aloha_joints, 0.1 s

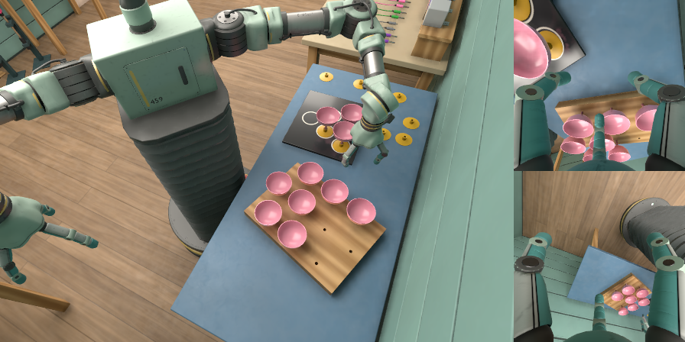R joints 122 58 -102 105 -114 125 59, 437 -329 386, 0 0 -100, -57 82 0, 142, tips 0 -82 147, 71 41 147, -71 41 147. L joints 87 80 -101 104 -121 91 38, 395 485 137, 0 -1 -100, 76 65 -1, 93, tips 0 55 147, 47 -28 147, -47 -27 147. Torso joints 388. Base. Camera 808 15 952, -52 15 -84, 39 92 -8
[1.520, 1.392, -1.765, 1.811, -2.106, 1.591, 0.661, 0.66, 0.000, 0.055, 0.147, 0.047, -0.028, 0.147, -0.047, -0.027, 0.147, 2.128, 1.012, -1.775, 1.839, -1.985, 2.182, 1.025, 1.00, 0.000, -0.082, 0.147, 0.071, 0.041, 0.147, -0.071, 0.041, 0.147, 0.388, 0.000, 0.000, 0.000]

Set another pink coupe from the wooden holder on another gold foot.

[1.526, 1.213, -1.768, 1.676, -2.080, 1.583, 0.706, 0.66, 0.000, 0.055, 0.147, 0.047, -0.028, 0.147, -0.047, -0.027, 0.147, 2.129, 1.012, -1.775, 1.839, -1.985, 2.183, 1.024, 1.00, 0.000, -0.082, 0.147, 0.071, 0.041, 0.147, -0.071, 0.041, 0.147, 0.387, 0.000, 0.000, 0.000]
